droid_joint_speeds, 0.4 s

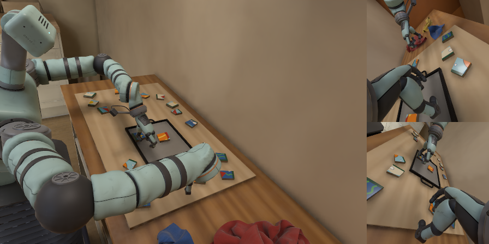R joints 98 106 -88 97 158 -70 -44, 501 -401 74, 0 0 -100, 45 89 0, 30, tips 12 10 91, 13 69 92, 6 36 62. L joints 108 27 -74 96 93 -66 46, 472 -158 56, 1 0 -100, -37 93 0, 26, tips 13 -13 90, 13 -66 91, 5 -36 62. Torso joints 125. Base. Camera 194 -817 627, 46 70 -54, 86 -49 10

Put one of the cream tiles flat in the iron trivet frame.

[0.00, 0.00, 0.00, 0.00, 0.00, 0.00, 0.00, 0.62, 0.000, 0.000, 0.000, 0.000, 0.000, 0.000, 0.000, 0.000, 0.000, 0.25, -0.36, -0.26, 0.27, -0.47, -0.34, 1.57, 0.67, 0.000, 0.000, 0.000, 0.000, 0.000, 0.000, 0.000, 0.000, 0.000, 0.000, 0.000, 0.000, 0.000]
